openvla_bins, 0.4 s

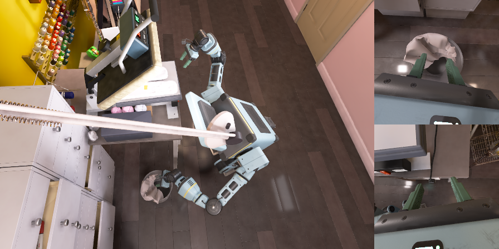R -25 -420 1430, -54 53 65, -31 -85 43, 62. L -207 410 1523, -61 38 69, 8 -84 54, 45. Camera 1986, 5 -47 -88

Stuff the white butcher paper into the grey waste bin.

128 128 128 128 128 128 144 126 134 132 134 121 117 111
